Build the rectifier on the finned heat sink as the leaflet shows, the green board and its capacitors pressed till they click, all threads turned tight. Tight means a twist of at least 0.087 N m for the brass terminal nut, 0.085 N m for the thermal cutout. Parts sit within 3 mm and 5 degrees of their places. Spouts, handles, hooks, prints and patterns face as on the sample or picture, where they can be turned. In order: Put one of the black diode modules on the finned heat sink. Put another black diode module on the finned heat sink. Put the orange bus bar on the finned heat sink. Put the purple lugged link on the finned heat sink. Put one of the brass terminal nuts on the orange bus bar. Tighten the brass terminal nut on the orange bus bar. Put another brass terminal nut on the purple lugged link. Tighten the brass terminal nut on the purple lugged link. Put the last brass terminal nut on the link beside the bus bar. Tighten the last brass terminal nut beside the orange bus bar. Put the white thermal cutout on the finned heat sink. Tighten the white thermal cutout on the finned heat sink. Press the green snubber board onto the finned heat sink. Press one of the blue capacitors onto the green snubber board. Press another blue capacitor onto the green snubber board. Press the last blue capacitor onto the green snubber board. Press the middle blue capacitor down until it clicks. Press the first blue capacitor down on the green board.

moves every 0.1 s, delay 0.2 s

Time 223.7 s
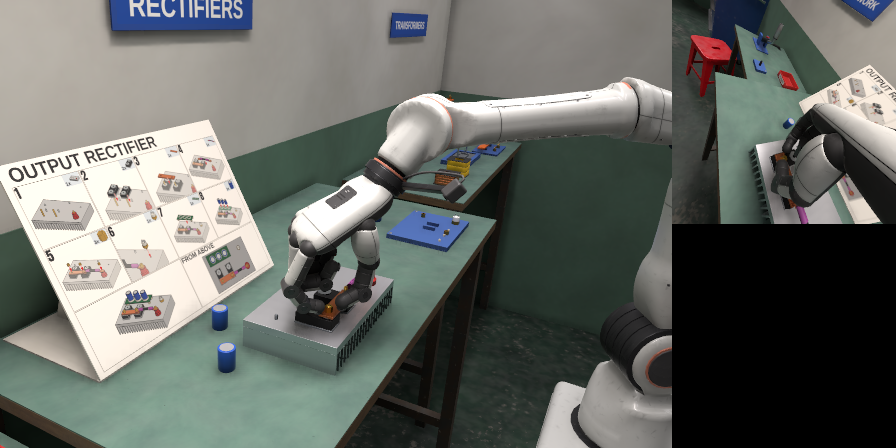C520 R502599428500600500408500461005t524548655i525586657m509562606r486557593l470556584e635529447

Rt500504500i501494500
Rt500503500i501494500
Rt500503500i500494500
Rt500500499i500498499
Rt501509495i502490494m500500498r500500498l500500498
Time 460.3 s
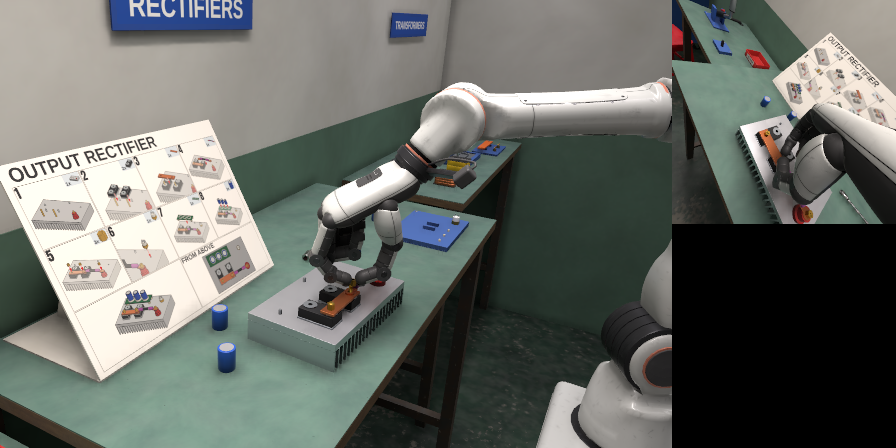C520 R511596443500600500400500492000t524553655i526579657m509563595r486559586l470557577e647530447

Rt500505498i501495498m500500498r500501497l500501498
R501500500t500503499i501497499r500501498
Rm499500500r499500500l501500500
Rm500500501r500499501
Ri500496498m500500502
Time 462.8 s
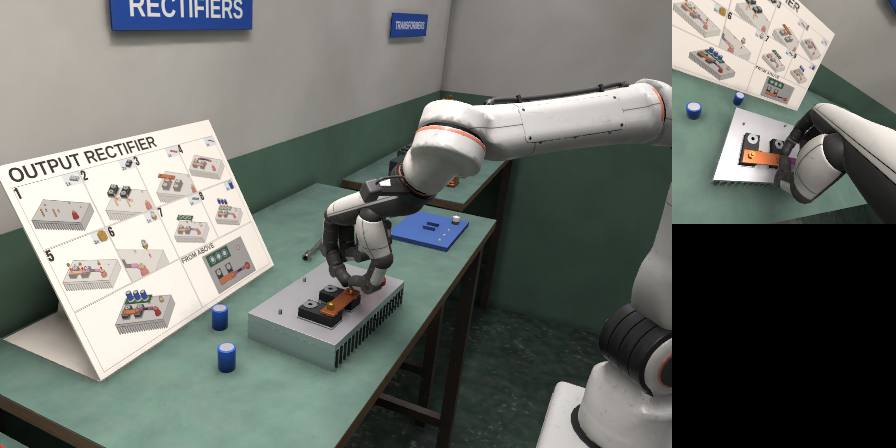C520 R511598443499600499444500583000t523556654i526577657m509564589r486561580l469559572e634529447

R500500500500508499500
hold
hold
Rt503505498i501495498
Rt501502499i500498499
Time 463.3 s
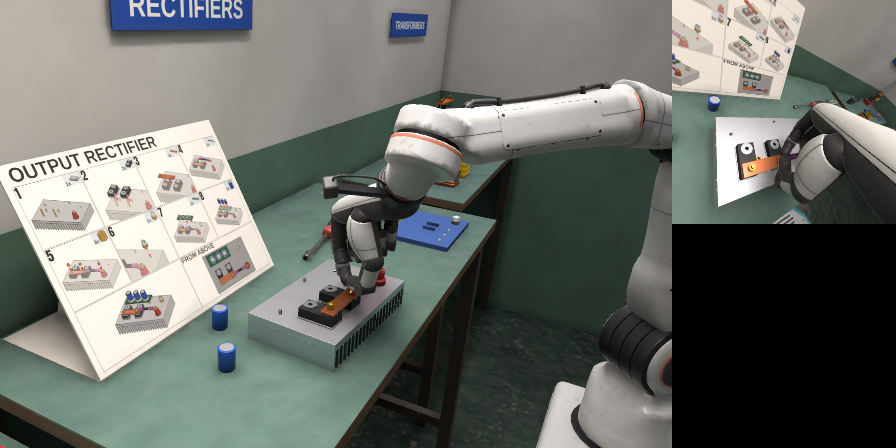C520 R511598443499600500467500594000t522556654i526576657m509564589r486561580l469559572e626529445

Rt500499500i500501500
Rt500498500i500502500
Rt500497500i500502500
Rt500495500i499506500m500500503r500499502l500499502
Rt501496500i499506500m500498509r500498506l500499504
Rm500497511r500498505l500498504
Rt502498501m499499509r500498509l501498508
Rm499500507
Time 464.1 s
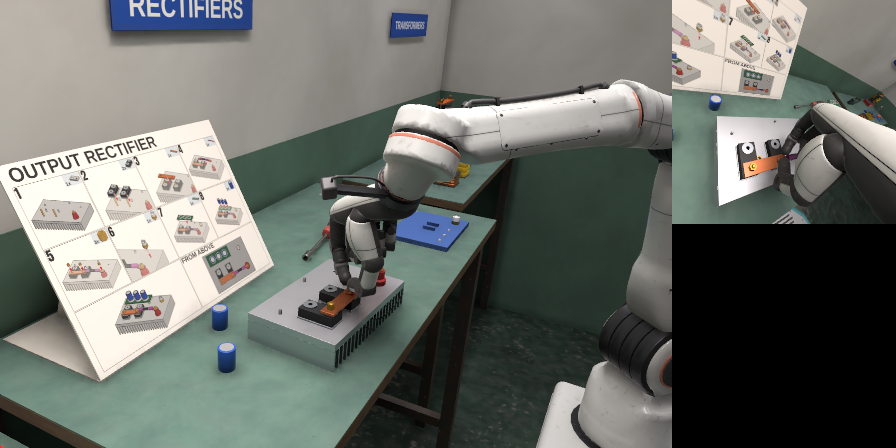C520 R511598443500600500467500594000t523551654i526582657m509563593r486559582l469558574e626529444

R501500500500499500500m500500503r500499506l500501504
R501500501500496500500m500500503r500500503l501500502
R501499501500491500500m500501502r500500502
R501498502500480500500l501498502
R501499502500470500500r500500501
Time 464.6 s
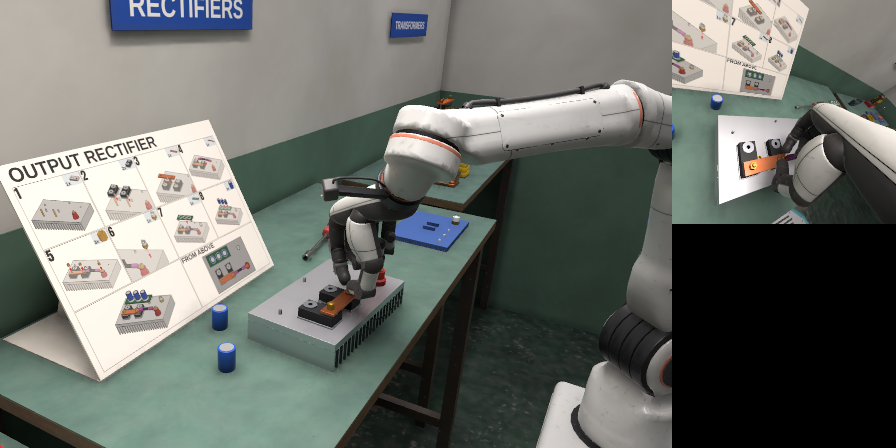C520 R511598443500600500464500593002t525549655i525585657m509561603r486557592l469557582e627529445

R501499502500462500500
R501499501500459501500
R501498501499462501500
R501498501499466501500t500499500i500501500
R501498501499471501500
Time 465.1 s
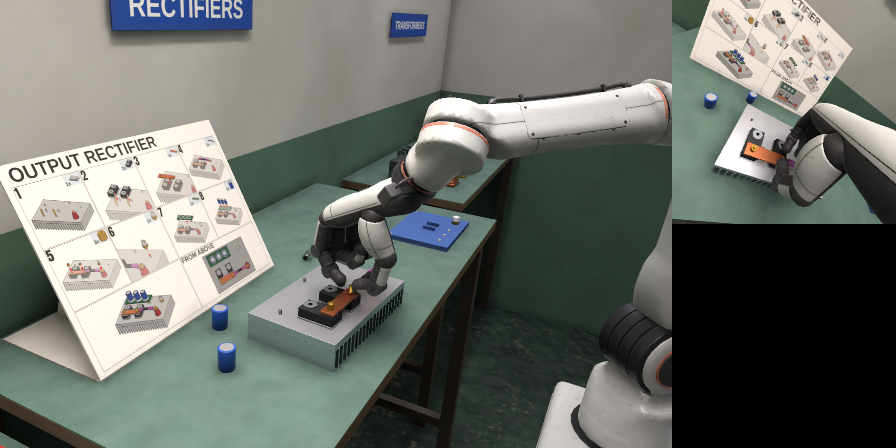C520 R511598443502600500420501560003t525549655i525585657m509562605r486557594l470555584e641529448

R501499501499475502500
R500499501499479502500
R500499501499483501500
R501499501500487501500
R501499501500491501500
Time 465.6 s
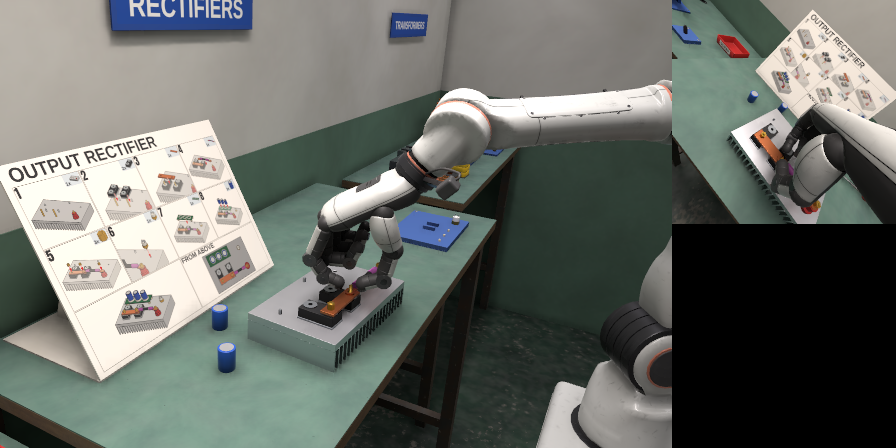C520 R511598443501600500401501511004t525548655i525586657m509562605r486557594l470555584e647530447

hold
R500499501499499500500
hold
hold
hold
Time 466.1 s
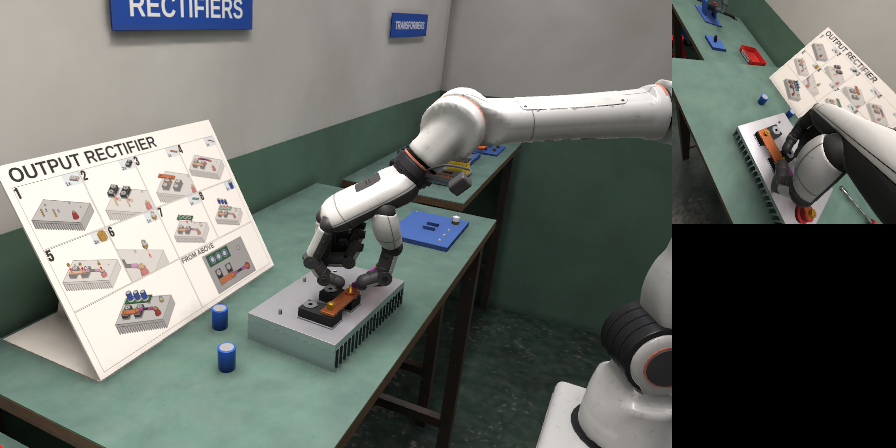C520 R510598443500600500400500497004t525548655i525586657m509562605r486557594l470555584e647530447

R501496500500501500500
R501493499500502500500t500498500i500502500
R501492498500506500500t500492499i499507499
R500493497500511500500t499487500i498513499
R499496494500516500500t499487502i498512500
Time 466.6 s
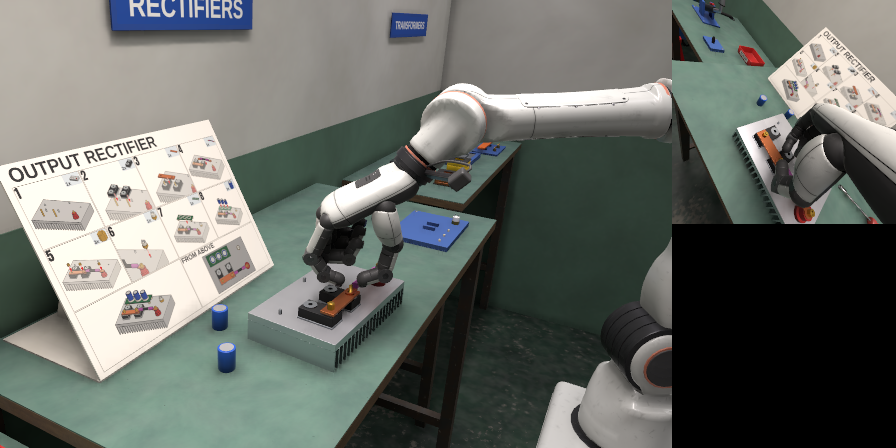C520 R510596443500600500400500499006t525547655i525587657m509562605r486557594l470555584e647530447

R499498491500520500500t499492501
R498500490500522500500t500497499
R498499490500522500500
R498500490500522500500
R498500490500522500500
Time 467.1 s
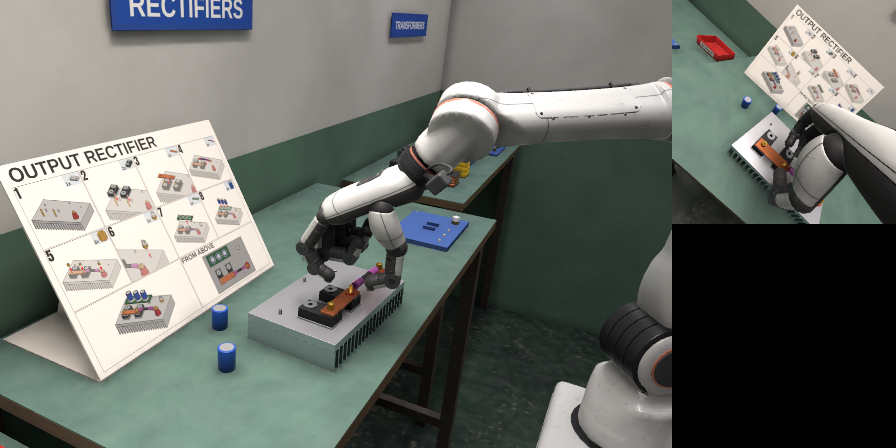C520 R510595439500600499406500533026t524533655i523600657m509562605r486557594l470555584e646530449

R499503491501520500500
R499505492501517499500
R499507494500513499500
R499507496500509499500
R500507497500505499500
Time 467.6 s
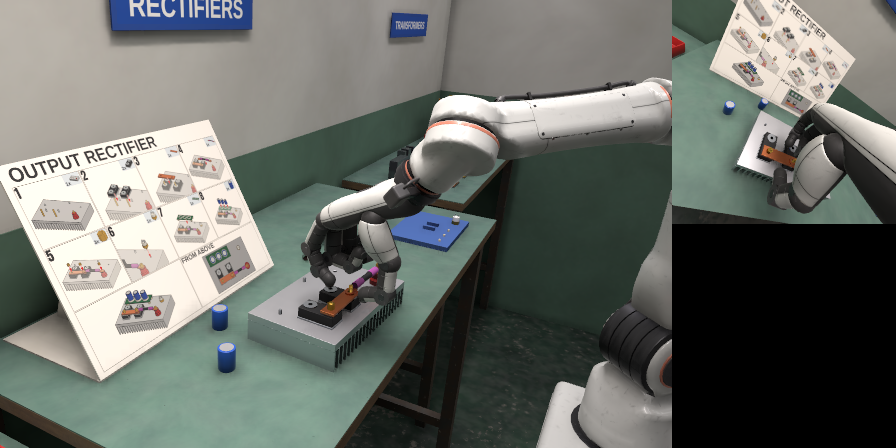C520 R509596434499600500424499565026t524533654i523600657m509562605r486557594l470555584e638529448

R500505498500503500500
R500502499500502500500
hold
hold
hold
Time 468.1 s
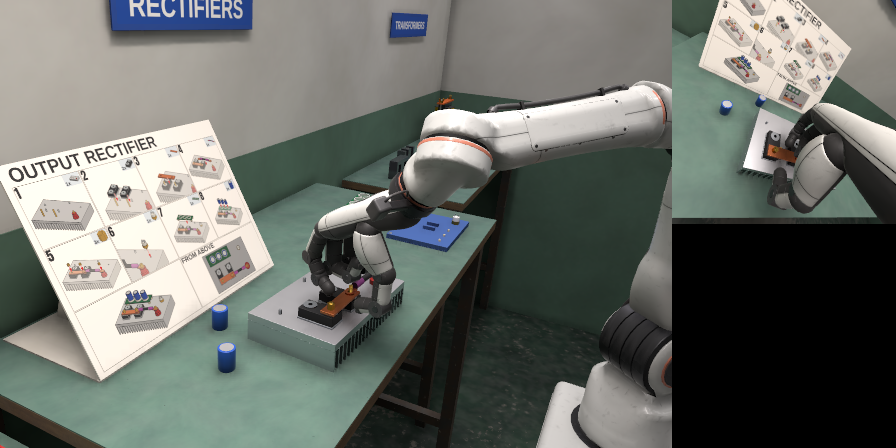C520 R508599432500600500430500571026t524533654i523600657m509562605r486557594l470555584e633529447

hold
R502501499501499501500
R502504498502499502500
R501506498502500502500
R500506500
R500506500
R501507500
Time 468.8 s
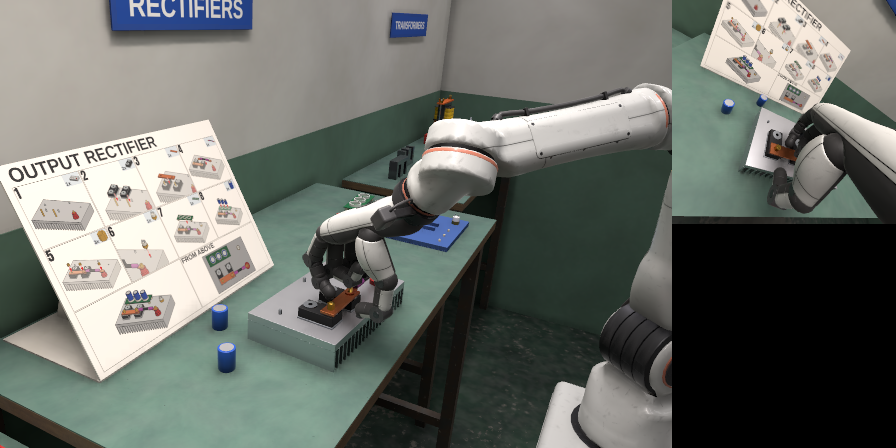C520 R509600432498600502429497571026t524533654i523600657m509562605r486557594l470555584e634529447

R501508500
R502509500
R502510499i500501502
R502510499
R502510499i499502503
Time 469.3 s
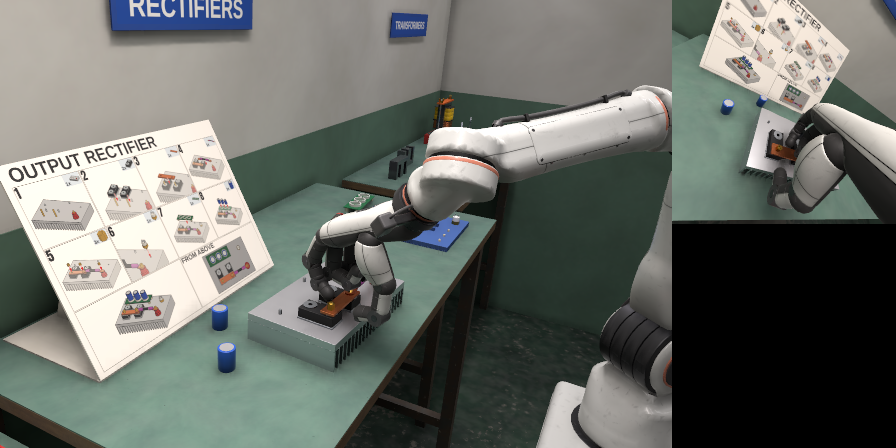C520 R508601432496600503430495571026t524533654i524599654m509562605r486557594l470555584e634529447

R502511499i499502504
hold
Ri499502505
hold
Ri499502506
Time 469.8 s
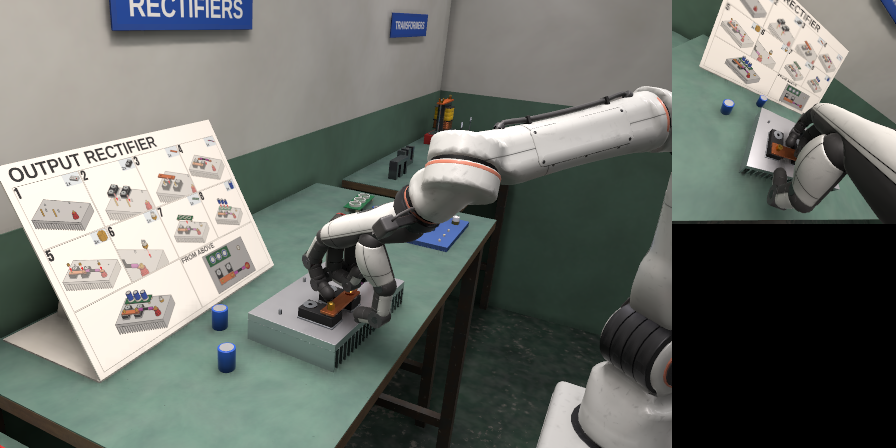C520 R508601432496600504430494571026t524533654i524600654m509562605r486557594l470555584e634529447

Ri499503506
hold
R502511499
R502508500
R501504501i499504505
R501501501i499504505
R500499502
R499496503i500498497
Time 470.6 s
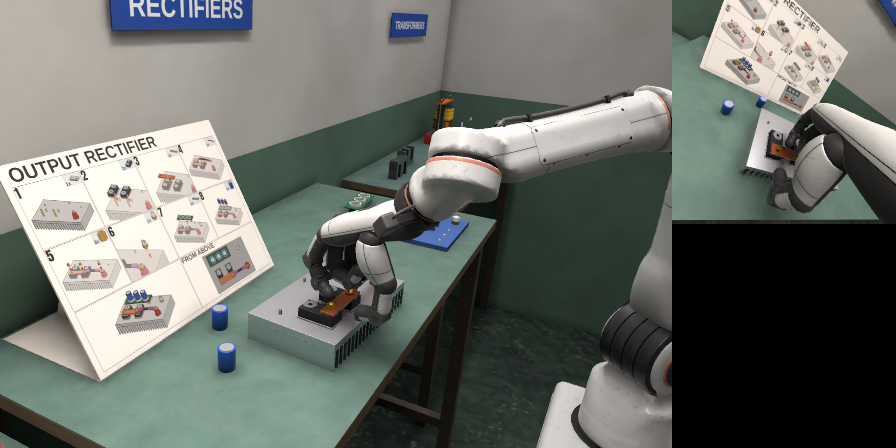C520 R508601432496600504429495571026t524533654i523600657m509562605r486557594l470555584e634529447

R499497503i501497496
R499500502
R500502501
R500503501i500500499
R501503501
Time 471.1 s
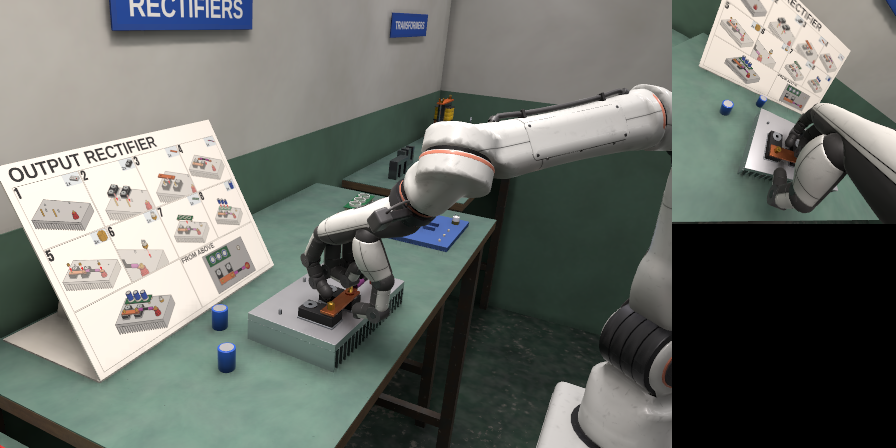C520 R508600432498600503429497571027t524533654i523601657m509562605r486557594l470555584e633529447

R501502500
hold
hold
hold
R501501501
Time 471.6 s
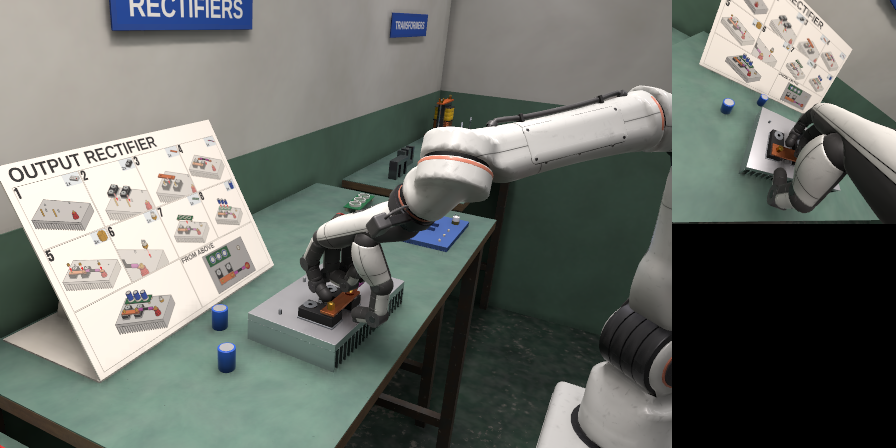C520 R508602432498600503429497571027t524533654i523601656m509562605r486557594l470555584e633529447

R502502500
R502503499
R502503499
R502502499
R502502499
R502503500i500499500
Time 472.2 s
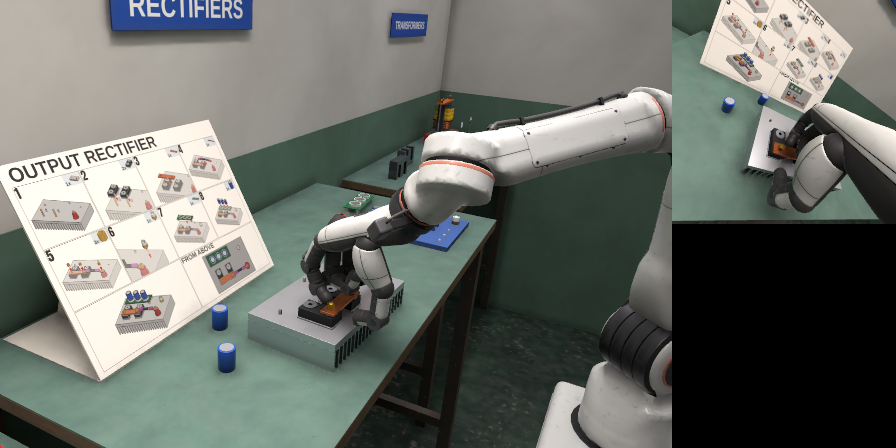C520 R508603432498600503430497571027t524533654i523601656m509562605r486557594l470555584e633529447

R502503500
Ri500498500
hold
Ri500497501
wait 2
R501501500
R500501501
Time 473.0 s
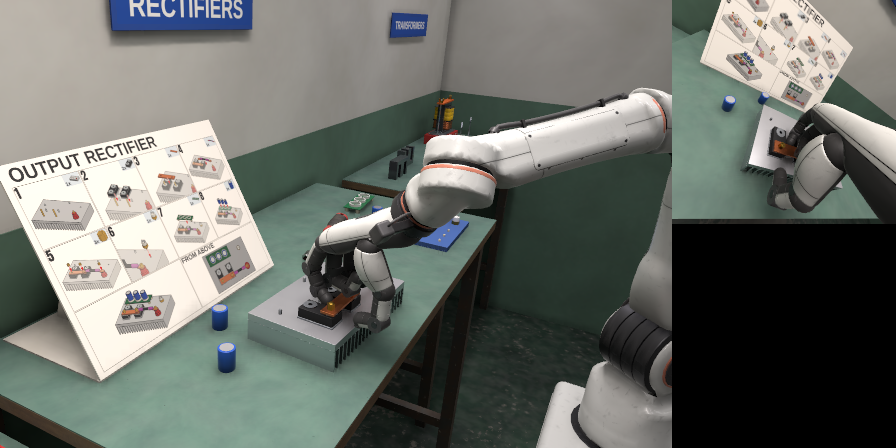C520 R508604432497600503430496571027t524533654i523601657m509562605r486557594l470555584e634529447

R499501501i501497499
R499501502
R498501502
R497501502i500499500
R496500503
R495500504i500501501
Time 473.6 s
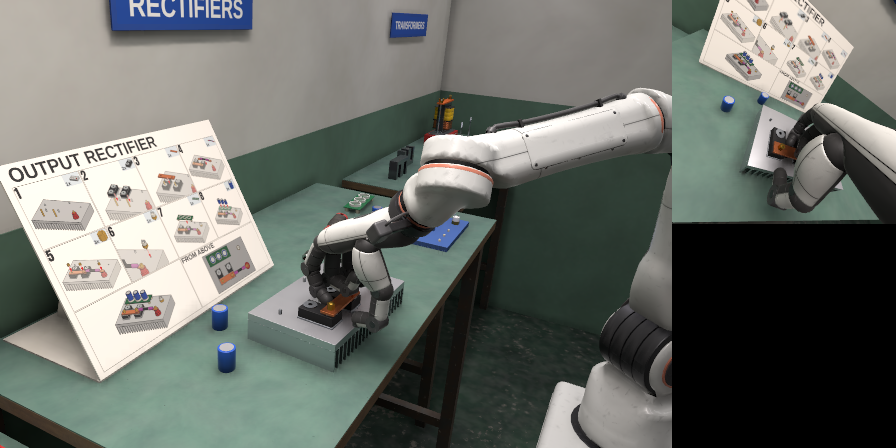C520 R508604433498600502430497571026t524533654i524598656m509562605r486557594l470555584e633529447

R495500504i500502501
R496500503i500502501
R496499503i500502501
R496499503i500502500
hold
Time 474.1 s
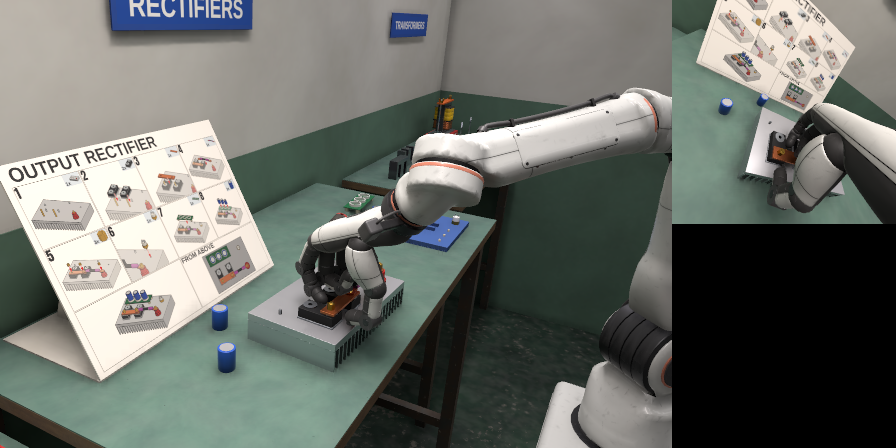C520 R505604434498600502430497571026t524533654i524599656m509562605r486557594l470555584e631529446

R499499502
hold
hold
hold
R501495501i499501500
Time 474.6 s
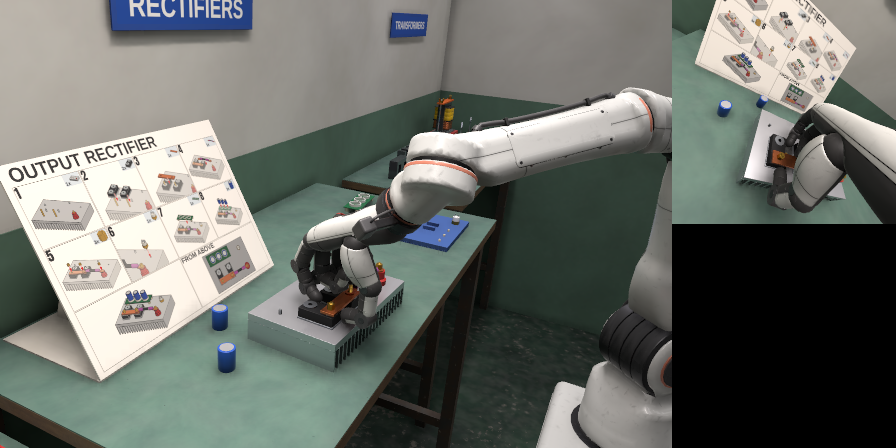C520 R504604435498600502430497571027t524533654i524601656m509562605r486557594l470555584e630529446

R501490501
R501485501500502500500
R500483501500504500500i500499500
R499483502500507500500
R499483503500511500500
